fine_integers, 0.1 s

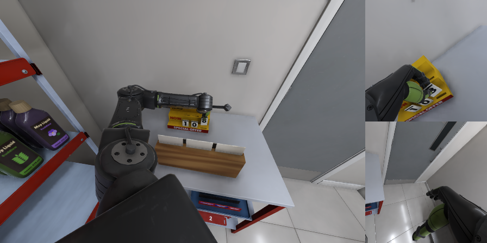R 406 -228 500, 0 0 -100, 100 0 0, 96, tips 15 -12 123, 21 106 124, 4 106 125, -13 107 122, -28 104 102. L 484 469 118, 9 9 -99, -68 -72 -13, 0, tips 16 -39 124, 23 -54 125, 6 -52 125, -10 -43 56, -22 -42 51. Base. Head 57 41. Camera 68 71 580, 41 63 -66, 84 -55 0
40560,-22836,50004,-22215,-22195,25,9600,1493,-1202,12307,2112,10563,12425,394,10632,12533,-1255,10667,12163,-2815,10435,10223,48398,46905,11755,-28069,11228,-697,0,1586,-3853,12434,2333,-5445,12485,639,-5244,12505,-979,-4262,5604,-2173,-4184,5086,0,0,0,9912,7193

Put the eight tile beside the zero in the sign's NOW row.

40550,-22843,50010,-22217,-22196,4,9600,1492,-1200,12307,2112,10562,12425,393,10631,12533,-1256,10666,12164,-2816,10434,10224,48412,46897,11685,-28034,11431,-627,51,1599,-4723,12157,2270,-5037,12327,591,-4766,12287,-993,-4279,5599,-2105,-4100,5151,3,4,-4,9895,7192
